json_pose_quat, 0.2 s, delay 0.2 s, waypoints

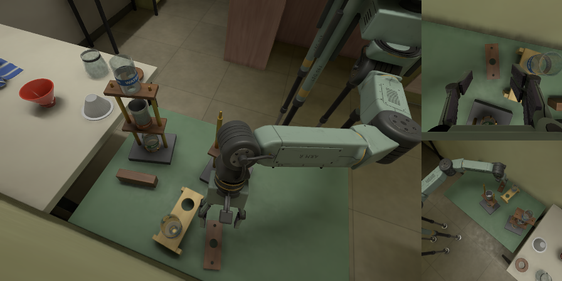R 824 -364 929, 33 4 -94, 16 -99 1, 73. Base. Camera 948 -372 1476, -53 -14 -84, -30 95 4
{"arm": {"position": [0.824, -0.364, 0.929], "rotation": [0.007, -0.983, -0.078, -0.168], "gripper": 0.073}, "base": [0.000, 0.000, 0.000]}

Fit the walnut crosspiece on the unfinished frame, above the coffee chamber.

{"arm": {"position": [0.842, -0.367, 0.861], "rotation": [0.015, -0.984, -0.109, -0.137]}}
